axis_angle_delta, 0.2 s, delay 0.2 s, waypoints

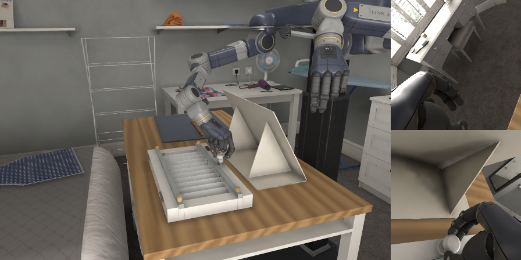R 447 34 81, -1 -1 -100, -68 73 -1, 21, tips 15 27 124, 24 64 125, 6 64 125, -10 41 58, -21 40 52. L 398 379 326, 0 0 -100, -70 -71 0, 21, tips 14 -29 124, 24 -65 126, 6 -65 125, -10 -40 66, -21 -39 60. Base. Camera 966 837 490, -44 -84 -31, -88 47 -2

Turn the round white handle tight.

right position: -0.1 -0.1 0.0; rotation: 0.01 -0.01 -1.00 39.8; gripper: 0.7; thumb: 0.3 1.5 -0.4; index: -0.1 -0.7 -0.2; middle: 0.0 -0.8 -0.3; ring: 0.0 0.0 -0.1; little: 0.0 0.2 -0.2
left position: 0.0 0.0 0.0; rotation: -0.92 0.37 -0.14 0.2; gripper: 2.2; thumb: 0.0 0.0 0.0; index: 0.0 0.0 0.0; middle: 0.0 0.0 0.0; ring: 0.0 0.0 -0.1; little: 0.0 0.0 0.0
base: 0.0 0.0 0.0
